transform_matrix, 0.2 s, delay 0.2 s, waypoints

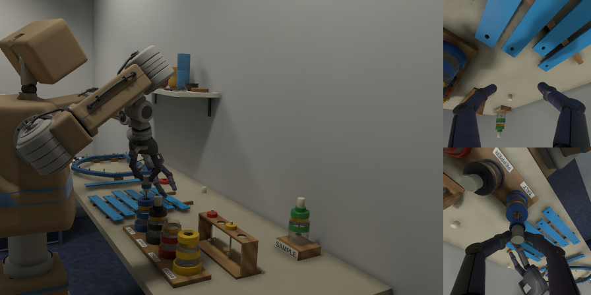R 357 30 185, 19 23 -96, -71 71 3, 14, tips 0 -15 144, 0 16 145. L 478 132 102, 37 -37 -85, 71 71 0, 72, tips 0 44 146, 0 -44 146. Base. Camera -79 -1191 527, 49 85 -18, 87 -49 4
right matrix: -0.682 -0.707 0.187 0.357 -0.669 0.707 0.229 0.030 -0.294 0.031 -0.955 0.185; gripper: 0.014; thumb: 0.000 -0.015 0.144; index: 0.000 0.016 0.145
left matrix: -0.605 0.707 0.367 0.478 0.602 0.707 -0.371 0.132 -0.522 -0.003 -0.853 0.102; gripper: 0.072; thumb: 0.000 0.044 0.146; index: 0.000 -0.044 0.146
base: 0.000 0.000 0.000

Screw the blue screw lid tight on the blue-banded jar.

right matrix: -0.682 -0.706 0.189 0.357 -0.668 0.707 0.230 0.029 -0.296 0.031 -0.955 0.146; gripper: 0.000; thumb: 0.000 0.024 0.117; index: 0.000 -0.036 0.100
left matrix: -0.602 0.710 0.366 0.478 0.606 0.704 -0.370 0.132 -0.520 -0.001 -0.854 0.102; index: 0.000 -0.045 0.146
base: 0.000 -0.001 0.000
